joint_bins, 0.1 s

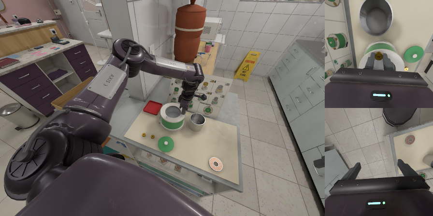R joints 148 54 -141 103 -84 29 126, 458 -353 336, 0 0 -100, 0 100 0, 110. L joints 103 23 -124 74 -65 20 -119, 580 182 148, 0 0 -100, -98 -18 0, 24. Torso joints 840. Base. Head 34 48. Camera 122 43 690, 56 37 -74, 55 -83 0

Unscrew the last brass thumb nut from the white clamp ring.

128 128 128 128 128 128 128 255 123 131 138 127 122 122 170 38 128 128 128 128 128 128
